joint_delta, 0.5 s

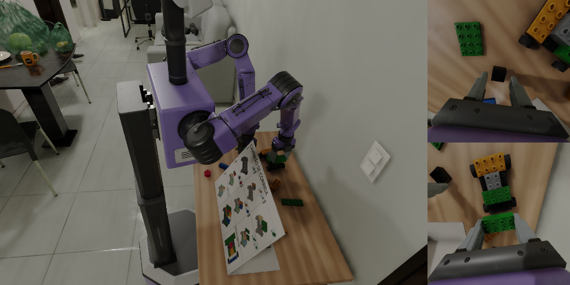R joints 116 -9 23 85 -18 -42 145, 506 -56 96, 0 -1 -100, 100 -3 0, 62. L joints 117 -11 25 109 -56 -22 -71, 379 62 46, 0 0 -100, 37 -93 0, 48. Torso joints 804. Base. Camera -88 -759 934, 26 71 -66, 95 -31 3

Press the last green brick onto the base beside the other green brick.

R449490509445480492496488 L500501500500500500499500 B500500500
